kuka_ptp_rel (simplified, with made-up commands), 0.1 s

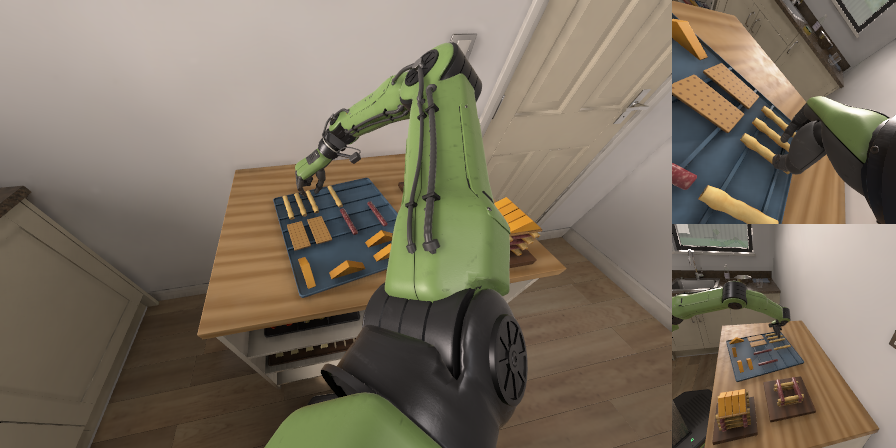R joints -43 121 76 47 71, 512 -461 59, 15 -7 -99, 51 86 2, 13, tips 15 27 124, 15 66 125, 6 44 74, -10 40 66. Torso joints 625. Base. Head -52 46. Camera 99 -64 501, 43 -55 -72, -79 -61 0

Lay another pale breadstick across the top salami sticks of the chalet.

PTP_REL {A1 0.17, A2 -0.21, A3 0.42, A4 -0.73, A5 -0.43}
GRIP(12.6)
SET_torso({t1 -2.5})
